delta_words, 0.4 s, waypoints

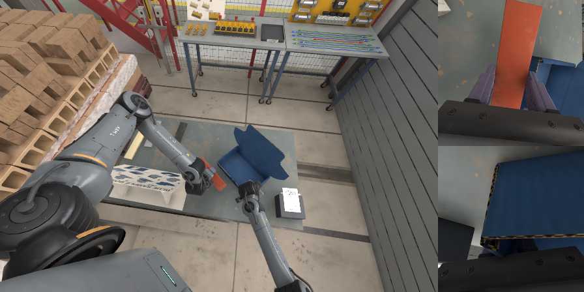R 219 867 194, 44 87 23, -64 12 76, 19. L -49 793 256, 21 83 51, 66 -50 56, 49. Base. Head 41 62. Camera 893, 0 88 47, 100 0 0

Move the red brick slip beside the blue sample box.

R right 1 down 19 near 1 tipright 1 close 2 L left 2 up 1 away 1 tipaway 0 close 10 B500500501 E498500
